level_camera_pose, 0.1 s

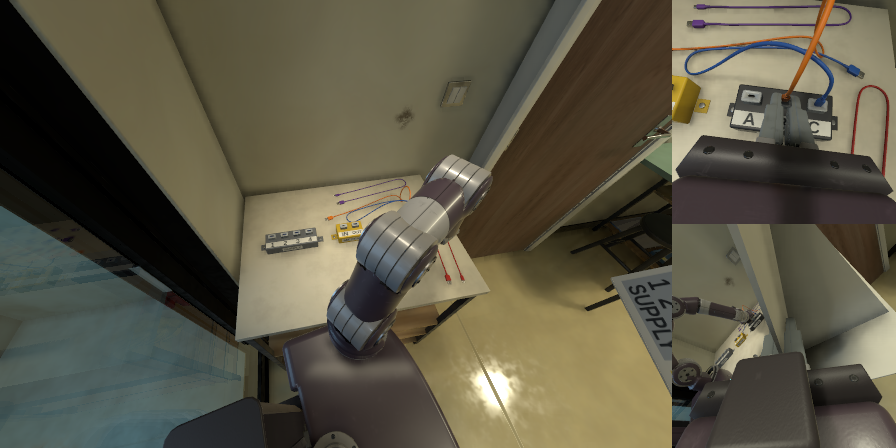R 584 398 -144, 10 22 97, 85 49 -20, 7. L 245 667 549, -21 65 73, 98 11 18, 10. Base. Head 70 52. Camera 734, 0 79 62, 100 0 0
R646600214510522597585549480007 L561667387479565573598511518010 B500500500 E500500

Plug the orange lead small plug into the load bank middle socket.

R646599214511521597585549480000 L562667387481570569598510518000
